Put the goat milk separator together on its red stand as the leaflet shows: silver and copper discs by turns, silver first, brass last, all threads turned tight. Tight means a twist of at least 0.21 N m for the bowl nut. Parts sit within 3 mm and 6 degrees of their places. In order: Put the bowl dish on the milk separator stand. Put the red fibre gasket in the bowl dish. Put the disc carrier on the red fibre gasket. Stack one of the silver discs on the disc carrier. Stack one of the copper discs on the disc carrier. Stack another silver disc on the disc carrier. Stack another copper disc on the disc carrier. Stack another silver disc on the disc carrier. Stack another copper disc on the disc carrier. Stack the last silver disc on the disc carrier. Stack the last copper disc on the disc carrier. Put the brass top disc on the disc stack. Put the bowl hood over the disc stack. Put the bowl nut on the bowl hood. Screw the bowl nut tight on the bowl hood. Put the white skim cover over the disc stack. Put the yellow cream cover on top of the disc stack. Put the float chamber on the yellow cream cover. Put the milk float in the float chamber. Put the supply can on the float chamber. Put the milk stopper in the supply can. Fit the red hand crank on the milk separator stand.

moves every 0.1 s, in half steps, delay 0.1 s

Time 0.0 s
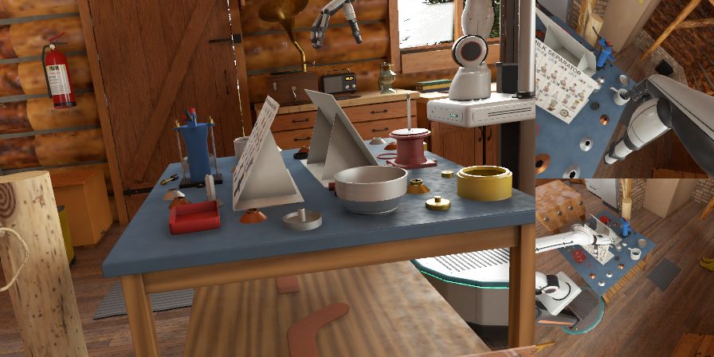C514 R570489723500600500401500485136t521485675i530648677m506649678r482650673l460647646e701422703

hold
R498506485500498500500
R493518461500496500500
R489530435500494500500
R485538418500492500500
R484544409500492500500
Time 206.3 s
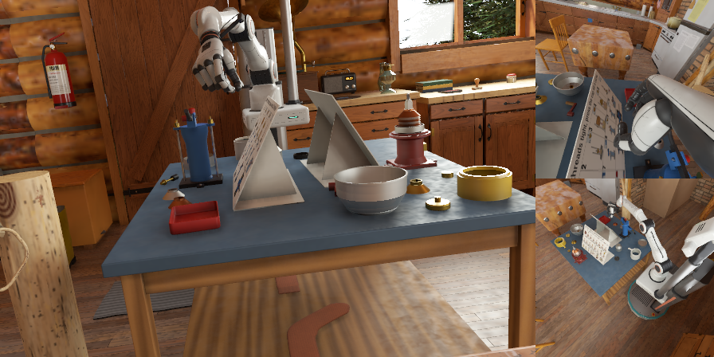C514 R474521609539591488470500405016t524540655i524593657m509561605r486557594l469556584e477464751

B500499501
B499494503
B497488507
B494481511
B493474514
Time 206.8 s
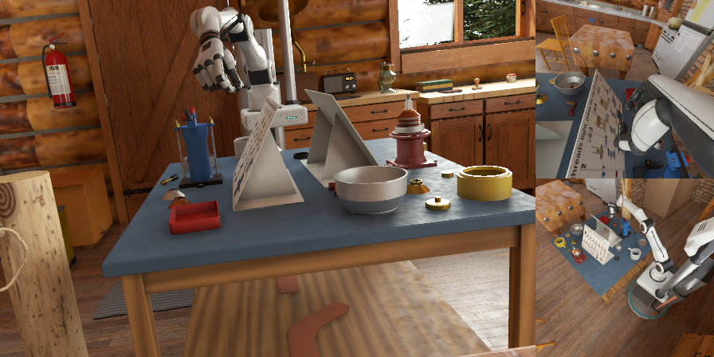C514 R474521610539591489472500404016t524540655i524593657m509561605r486557594l469556584e474464752

B492468518
B491462522
B489458524
B488453527
B487447530
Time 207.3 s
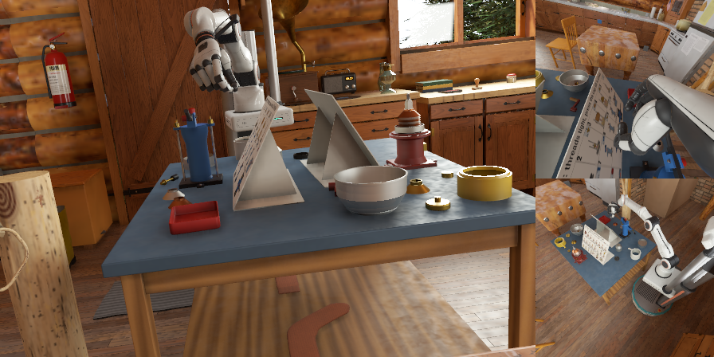C514 R472521612540591492479500402016t524540655i524593657m509561605r486557594l469556584e463464753

B487443532
B486439535
B485437536
B484435537
R501498503 B484431539
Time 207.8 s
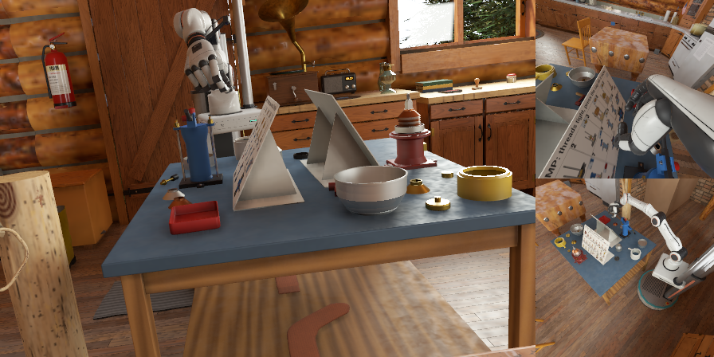C514 R468521614541591498494500400016t524540655i524593657m509561605r486557594l469556584e437464753

B484430540
B484430540
B483431539
B484432539
B484431540
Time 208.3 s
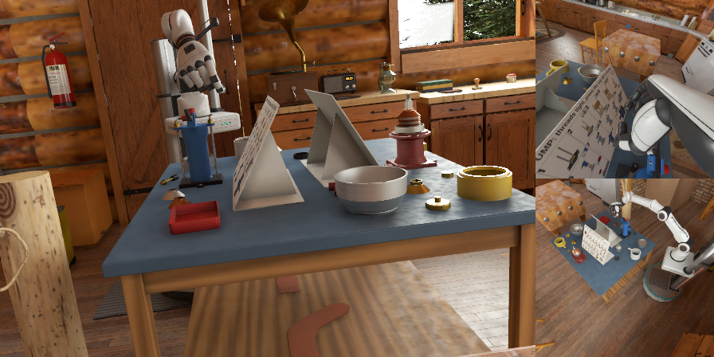C514 R463521616541591504509500400016t524540655i524593657m509561605r486557594l469556584e412464749

B484432538
B485436536
B486439535
B486443532
B487447531
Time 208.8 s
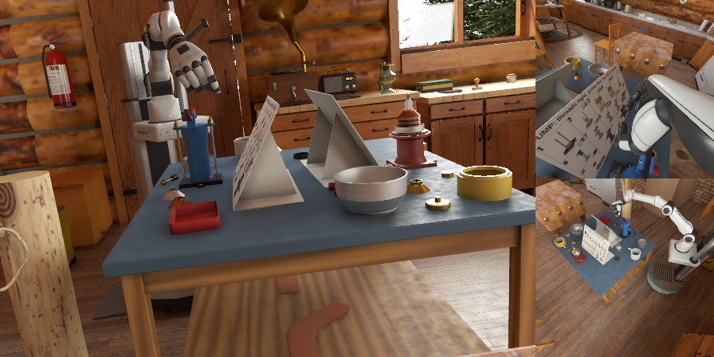C514 R458521617540591509522500402016t524540655i524593657m509561605r486557594l469556584e390464742

B488451529
B489456525
B490461522
B492467519
B493473515
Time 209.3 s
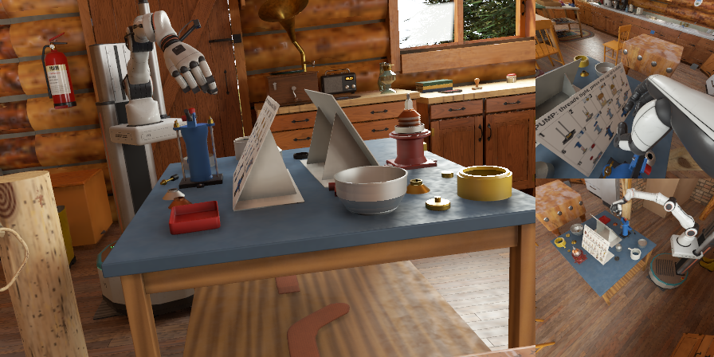C514 R455521618539591513531500405016t524540655i524593657m509561605r486557594l469556584e376464735

B495480511
B496486508
B498493504
hold
hold
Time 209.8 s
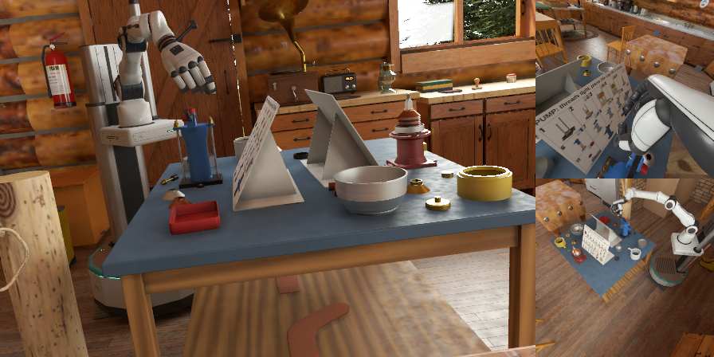C514 R454521618539591514534500406016t524540655i524593657m509561605r486557594l469556584e372464733

hold
hold
R472496493
R443494481500502500500
R417492469
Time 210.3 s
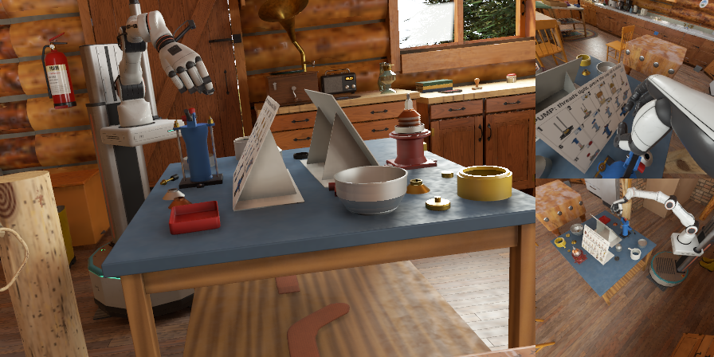C514 R451521616538591514533500406016t524540655i524593657m509561605r486557594l469556584e371463733

R407494464500502500500
R403506463
R413522468
R434554476501502502500
R461582486
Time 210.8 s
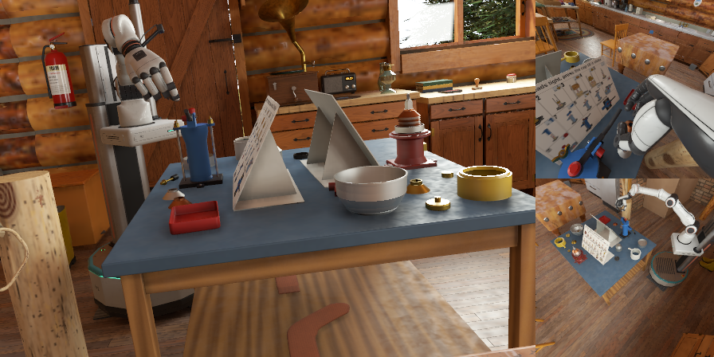C514 R427524607539591513532500405016t524540655i524593657m509561605r486557594l469556584e361464729

R475602493
R482602495
R483600496
R483600496
R483602496
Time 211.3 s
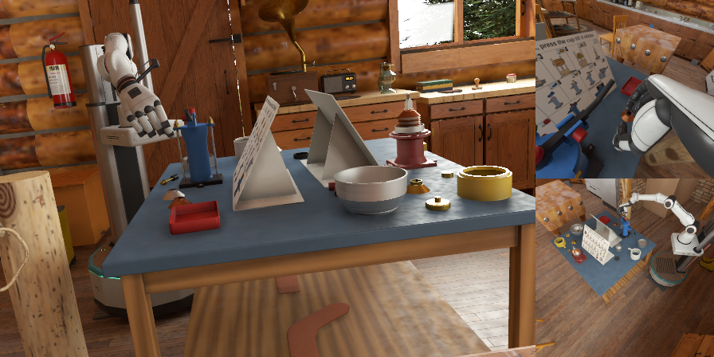C514 R420551605538591514532501405016t524540655i524593657m509561605r486557594l469556584e359471725

R486600496
R487600498
R487596498
R490570498
R493542498
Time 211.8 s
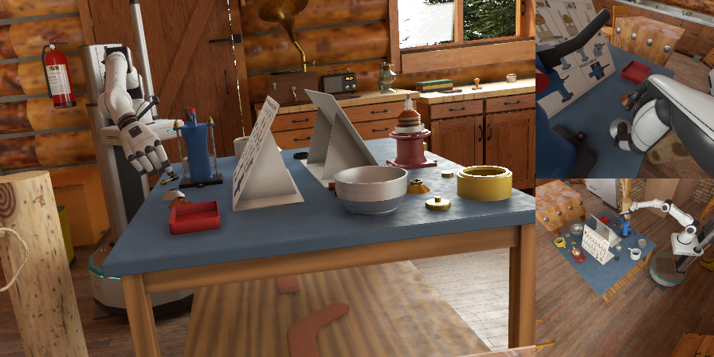C514 R416579603538591514532502405016t524540655i524593657m509561605r486557594l469556584e358483720

R496520498497502500500
R498512501
hold
R500498503
hold
R498498501
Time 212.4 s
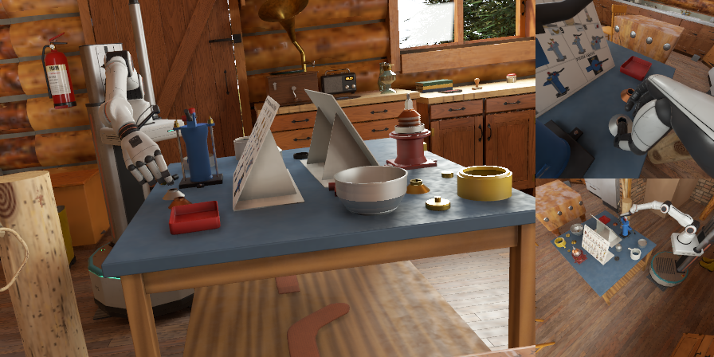C514 R416584603538591513531501405016t524540655i524593657m509561605r486557594l469556584e358487718

hold
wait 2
R503512500
R502524499
R501528502
R500518500
